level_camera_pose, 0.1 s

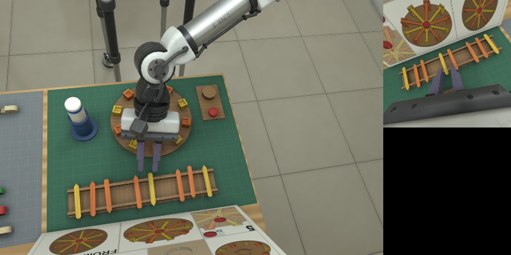R -17 628 206, -2 80 -60, -100 -2 0, 19. Camera 694, 11 90 43, 99 -12 0
R496657302498580440400498500019

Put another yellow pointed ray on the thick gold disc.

R498659295507584447401499486019
